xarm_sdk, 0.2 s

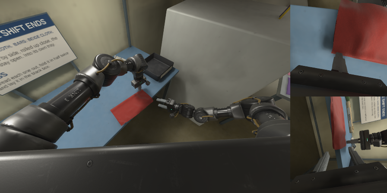R 472 -128 25, 51 80 -31, 17 26 95, 61. L 610 17 22, -1 -1 -100, -61 79 0, 0. Base. Head -3 57. Camera 120 -4 672, 54 -3 -84, -5 -100 0
right.set_servo_cartesian([471.6, -128.5, 24.6, 108.0, -0.1, 147.4])
right.set_gripper_position(472)
left.set_servo_cartesian([609.6, 17.4, 21.6, -179.9, -0.9, -142.5])
left.set_gripper_position(0)
base.move(0.0, 0.0, 0.0)
head.move(-2.9, 57.4)

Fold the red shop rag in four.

right.set_servo_cartesian([471.5, -128.3, 24.2, 108.0, -0.1, 147.4])
left.set_servo_cartesian([610.2, 15.1, 26.9, -180.3, -0.6, -136.5])
left.set_gripper_position(116)
